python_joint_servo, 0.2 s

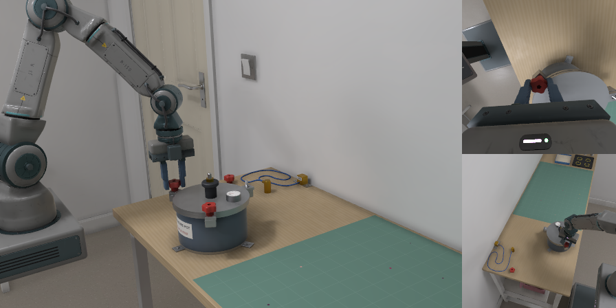R joints -15 17 -43 125 16 43 62, 413 -149 139, 0 -1 -100, 98 -18 0, 33. Torso joints 487. Camera -118 -1379 645, 47 82 -31, 86 -51 -5
arm.servo_j([-0.268, 0.297, -0.750, 2.188, 0.281, 0.752, 1.088])
arm.gripper.move(0.033)
torso.move(0.487)

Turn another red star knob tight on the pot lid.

arm.servo_j([-0.354, 0.325, -0.859, 2.189, 0.354, 0.769, 1.533])
arm.gripper.move(0.027)
